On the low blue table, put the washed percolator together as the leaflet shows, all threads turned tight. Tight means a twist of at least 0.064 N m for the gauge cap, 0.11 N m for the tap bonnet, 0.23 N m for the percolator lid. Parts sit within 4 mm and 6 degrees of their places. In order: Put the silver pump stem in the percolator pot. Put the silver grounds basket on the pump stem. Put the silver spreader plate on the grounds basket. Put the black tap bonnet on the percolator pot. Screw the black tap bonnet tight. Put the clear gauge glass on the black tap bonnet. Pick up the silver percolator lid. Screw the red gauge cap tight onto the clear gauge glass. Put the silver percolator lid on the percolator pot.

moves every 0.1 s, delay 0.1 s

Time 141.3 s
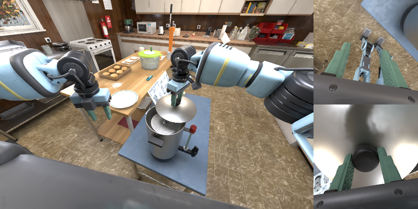C541 R525589346500600500432500427039e581537294 L443585322500600500599500515049e374542289 E511542

L489500500
L497500500
hold
R500499500
hold
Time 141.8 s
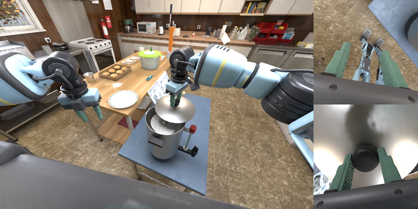C541 R524589347500600500432500427039e581538294 L436585321500600500598500521049e370543283 E511542

hold
R497500497
R492500492
R486500486
R482499482
R480500480
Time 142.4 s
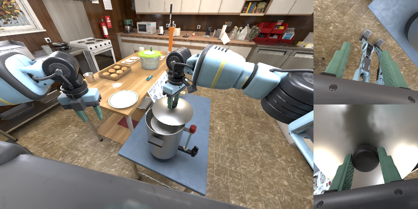C541 R520590342500600500432500427039e580537294 L436585321500600500598500521049e370543283 E511542

R480500481
R484500485
R490500490
R495500495
hold
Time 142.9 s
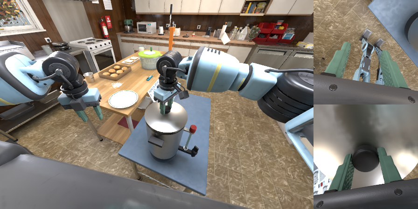C541 R512590334500600500432500427039e578537295 L436585321500600500598500521049e370543283 E511542

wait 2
R501501501
R501503501
R501504500
R501505500
R501505501
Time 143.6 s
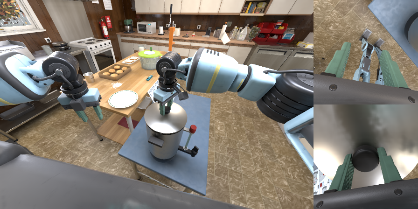C541 R512591334500600500432500427039e578537295 L436585321500600500598500521049e370543283 E511542

R501505500
R500505500
R500505500
R500504500
hold
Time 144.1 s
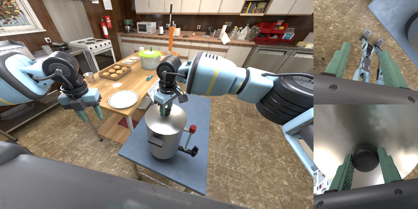C541 R512594335500600500432500427039e578539295 L436585321500600500598500521049e370543283 E511542

hold
hold
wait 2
R501500500500509500500
R501500500500525500500
R501500500500536500500
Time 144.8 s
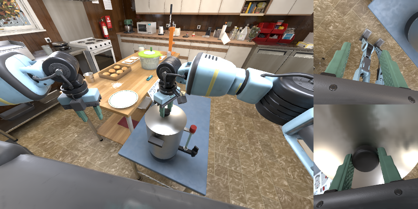C541 R512594335500600500425500434039e578539295 L436585321500600500598500521049e370543283 E511542

R501500500500540500500
R501500500500541500500
R500500500500540500500
R500500500500540501500
R500500500501540501500
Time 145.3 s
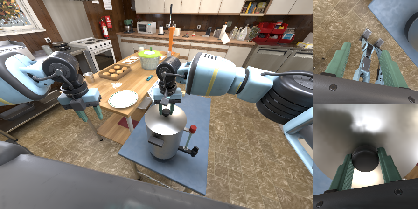C541 R512595335500600500400500503039e578538295 L436585321500600500598500521049e370543283 E511542

R500500500501540501500
R500500500500539501500
R500501500500540501500
R499501500501540501500
R499500500501531501500
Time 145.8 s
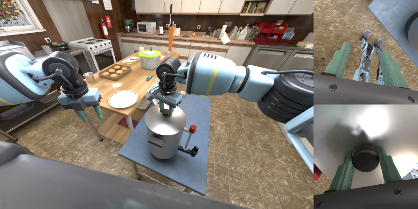C541 R512595335501600500435500576039e578537295 L436585321500600500598500521049e370543283 E511542

R499500500500515501500
R500500501500505500500
hold
hold
R500501501500501500525
hold
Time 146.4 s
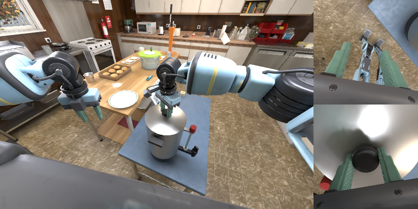C541 R512595335500600500444500583039e578536295 L436585321500600500598500521049e370543283 E511542

hold
R500500499500501500500
L500500500
R500499500
hold
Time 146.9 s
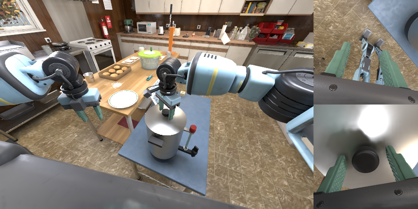C541 R512595335500600500446500584064e578536295 L436585321500600500598500521049e370543283 E511542

hold
hold
R500494500
R500485499
R500473498
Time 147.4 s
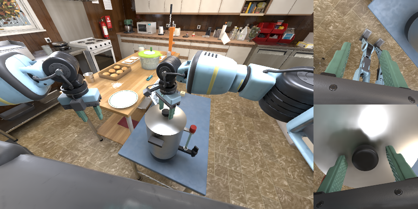C541 R512593335500600500446500584064e578536295 L436585321500600500598500521049e370543283 E511542

R501465496
R505465489
R509469480
R512476472
R513482469
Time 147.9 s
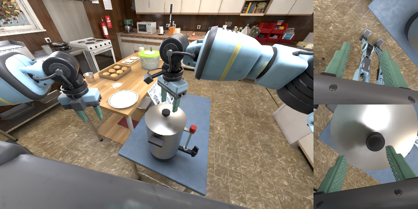C541 R515576328500600500446500584064e581527292 L436585321500600500598500521049e370543283 E511542

R511488475
R507492483
R503497492
hold
hold
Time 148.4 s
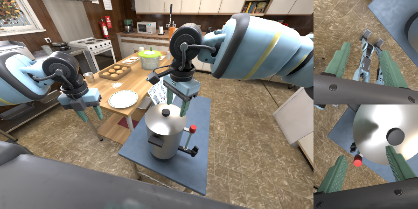C541 R519571318500600500446500584064e590523288 L436585321500600500598500521049e370543283 E511542

hold
hold
hold
hold
hold
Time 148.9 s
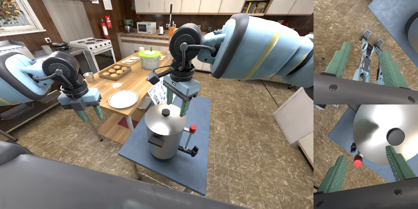C541 R519571319500600500446500584064e589523288 L436585321500600500598500521049e370543283 E511542

hold
